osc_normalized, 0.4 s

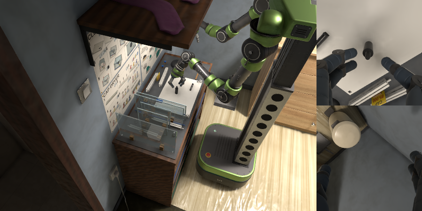R 560 -566 918, 16 -51 -84, 82 -40 41, 126, tips 0 -75 146, 12 74 147, -12 74 147. L 499 58 912, -1 -2 -100, 71 70 -2, 40, tips 0 29 145, 12 -28 146, -12 -28 147. Base. Camera 185 1222 2105, 23 -60 -76, -93 -36 0

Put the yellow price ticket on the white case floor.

[0.000, 0.000, 0.000, 0.000, 0.000, 0.000, -1.00, 0.000, 0.000, 0.000, 0.000, 0.000, 0.000, 0.000, 0.000, 0.000, 0.002, 0.004, 0.053, 0.000, 0.000, 0.000, 0.37, 0.000, 0.000, 0.000, 0.000, 0.000, 0.000, 0.000, 0.000, 0.000, 0.000, 0.000, 0.000]
